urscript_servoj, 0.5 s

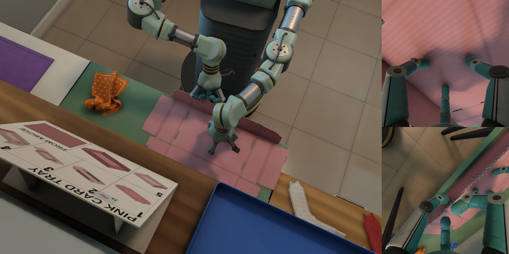R joints 94 19 -101 108 -137 88 -118, 522 -15 48, 36 10 -93, 93 7 37, 10, tips 0 0 147, 17 10 108, -16 10 108. L joints 87 -1 -95 30 -119 103 -13, 659 67 16, 0 0 -100, 98 -19 0, 76, tips 0 52 146, 38 -22 145, -37 -21 145. Torso joints 252. Base. Camera 1122 56 1191, -38 -8 -92, -28 96 3
servoj([1.6406, 0.3377, -1.7594, 1.8802, -2.3973, 1.5423, -2.0637]) # right
rq_move(237) # right
set_thumb([0.000, 0.000, 0.147]) # right
set_index([0.017, 0.010, 0.108]) # right
set_middle([-0.016, 0.010, 0.108]) # right
servoj([1.5199, -0.0111, -1.6522, 0.5220, -2.0853, 1.7959, -0.2220]) # left
rq_move(119) # left
set_thumb([0.000, 0.052, 0.146]) # left
set_index([0.038, -0.022, 0.145]) # left
set_middle([-0.037, -0.021, 0.145]) # left
set_torso([0.252])
set_base([0.000, 0.000, 0.0000])

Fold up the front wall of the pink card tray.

servoj([1.6419, 0.3376, -1.7591, 1.8834, -2.3981, 1.5441, -2.0613]) # right
rq_move(236) # right
set_thumb([0.000, 0.001, 0.146]) # right
set_middle([-0.017, 0.010, 0.108]) # right
servoj([1.5156, 0.0004, -1.6444, 0.5488, -2.0920, 1.7621, -0.1897]) # left
rq_move(144) # left
set_thumb([0.000, 0.040, 0.147]) # left
set_index([0.033, -0.020, 0.146]) # left
set_middle([-0.034, -0.019, 0.147]) # left
